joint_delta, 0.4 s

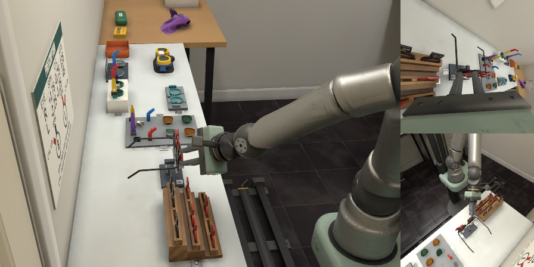R joints 109 -24 90 140 46 -9 108, 461 -184 114, 55 -60 -58, 0 -69 72, 21. Torso joints 476. Camera 575 708 766, -14 -83 -54, -99 14 3

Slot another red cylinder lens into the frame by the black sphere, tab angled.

R503503505501499495501510
